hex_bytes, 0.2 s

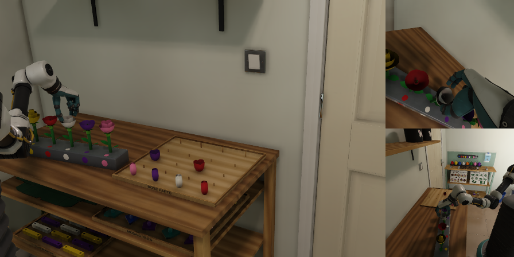R -509 513 1502, 1 100 0, 42 -1 91, 50, tips 15 14 125, 24 80 126, 6 79 125, -10 40 66, -21 39 59. Base. Camera 693, -2 37 93, 100 5 0

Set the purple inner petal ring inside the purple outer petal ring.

7AA80F70A8008008007A2800800800800800800800800800800800800800800800800800800
